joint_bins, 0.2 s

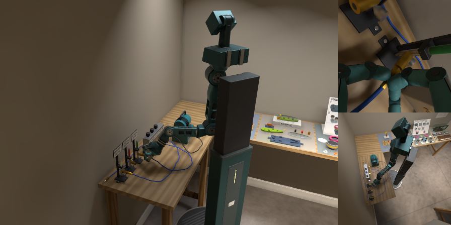R joints -67 -5 100 20 -59 73, 267 382 901, 60 42 -68, 78 -51 37, 4, tips 0 -15 136, -1 -1 126, -13 7 137. Torso joints 805. Base. Camera -1116 1014 1930, 78 -46 -43, -50 -86 1

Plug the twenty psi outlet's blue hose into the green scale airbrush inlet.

131 132 123 130 127 124 8 127 131 124 129 128 131 131 126 122 128 128 128 128
